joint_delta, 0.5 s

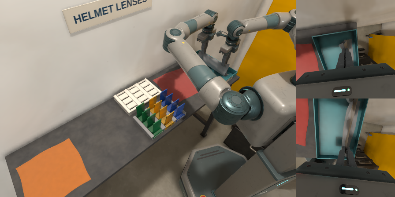R joints 102 23 -95 113 -84 94 -115, 526 -78 94, 6 -14 -99, 40 -90 16, 8. L joints 98 15 -92 80 -83 82 -91, 682 -6 93, 6 -14 -99, 40 -90 15, 2. Torso joints 592. Base. Camera -247 659 829, 63 -18 -76, -26 -97 1

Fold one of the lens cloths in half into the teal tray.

R493432467503468517567496 L475576495598470422521499 T501 B500500500
